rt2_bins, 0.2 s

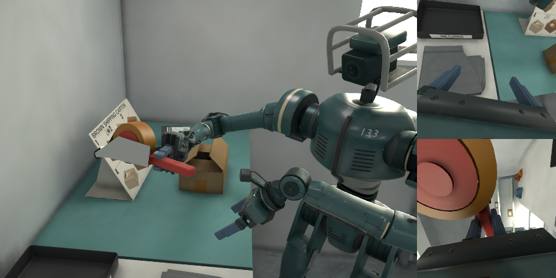R 577 -280 358, 85 50 18, 19 3 -98, 22. L 503 -95 238, 28 -65 -70, -92 -39 0, 110. Base. Camera 1110 409 816, -66 -63 -41, -71 71 3

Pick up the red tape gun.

0 116 142 157 175 124 110 254 128 128 128 128 128 128 0 128 128 128
